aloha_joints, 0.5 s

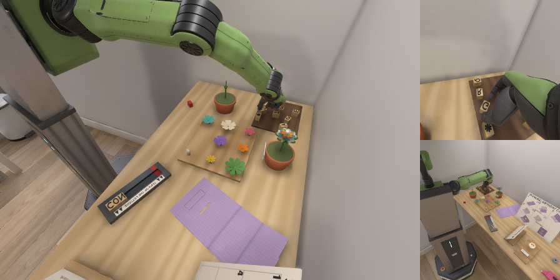R joints -50 100 69 21 135, 440 -599 53, 13 35 -93, 89 -46 -5, 20, tips 15 22 124, 15 71 126, 7 44 74, -10 40 66. Torso joints 656. Base. Camera -226 -788 565, 55 39 -74, 57 -82 -1
[-0.876, 1.747, 1.207, 0.364, 2.362, 0.21, 0.015, 0.022, 0.124, 0.015, 0.071, 0.126, 0.007, 0.044, 0.074, -0.010, 0.040, 0.066, 0.656, 0.000, 0.000, 0.000]

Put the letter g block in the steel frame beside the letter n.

[-0.873, 1.742, 1.267, 0.242, 2.358, 0.21, 0.015, 0.022, 0.124, 0.015, 0.071, 0.125, 0.006, 0.044, 0.075, -0.010, 0.040, 0.066, 0.656, 0.000, 0.000, 0.000]
